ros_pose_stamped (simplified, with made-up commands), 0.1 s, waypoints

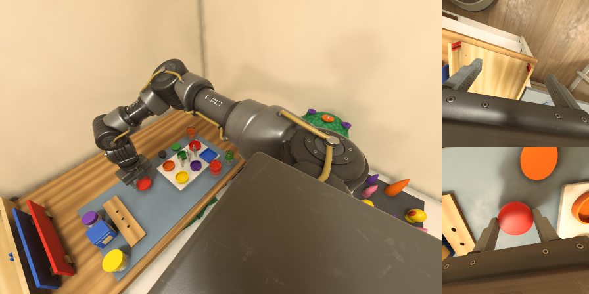R 567 -168 845, 1 0 -100, 0 -100 0, 58. L 334 476 1080, 0 0 -100, 0 100 0, 110. Base. Head -54 48. Camera 97 -63 1457, 39 -55 -74, -81 -58 0
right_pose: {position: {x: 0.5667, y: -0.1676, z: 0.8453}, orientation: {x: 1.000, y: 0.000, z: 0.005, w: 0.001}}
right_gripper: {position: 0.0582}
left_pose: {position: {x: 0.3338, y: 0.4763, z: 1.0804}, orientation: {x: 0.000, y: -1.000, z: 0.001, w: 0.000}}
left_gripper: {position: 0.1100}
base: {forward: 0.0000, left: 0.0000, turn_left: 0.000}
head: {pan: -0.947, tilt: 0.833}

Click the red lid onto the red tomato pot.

right_pose: {position: {x: 0.5175, y: -0.2272, z: 0.8647}, orientation: {x: 1.000, y: 0.005, z: 0.002, w: 0.001}}
right_gripper: {position: 0.0449}
left_pose: {position: {x: 0.3340, y: 0.4761, z: 1.0802}, orientation: {x: 0.000, y: -1.000, z: 0.000, w: 0.000}}
head: {pan: -0.933, tilt: 0.834}
